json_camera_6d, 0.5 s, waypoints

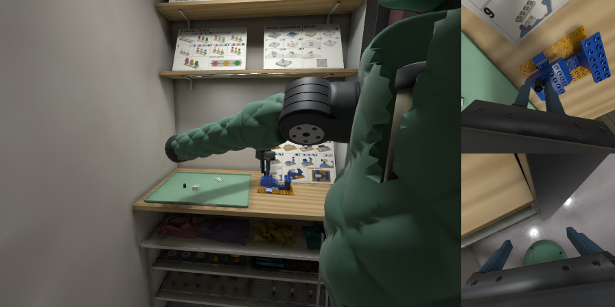R 585 264 860, 11 85 52, 95 7 -32, 110. L 192 102 1265, 3 98 21, 57 16 -81, 27. Base. Camera 472, 0 -98 -22
{"right": {"position": [0.585, 0.264, 0.860], "rotation": [0.304, -0.530, 0.792, 0.946, 0.071, -0.316], "gripper": 0.110}, "left": {"position": [0.192, 0.102, 1.265], "rotation": [0.821, -0.145, 0.553, 0.571, 0.158, -0.806], "gripper": 0.027}, "base": [0.000, 0.000, 0.000]}

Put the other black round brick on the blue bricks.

{"right": {"position": [0.585, 0.264, 0.860], "rotation": [0.305, -0.530, 0.791, 0.946, 0.072, -0.316], "gripper": 0.110}, "left": {"position": [0.149, 0.074, 1.258], "rotation": [0.820, -0.145, 0.553, 0.571, 0.159, -0.805], "gripper": 0.027}, "base": [0.000, 0.000, 0.000]}
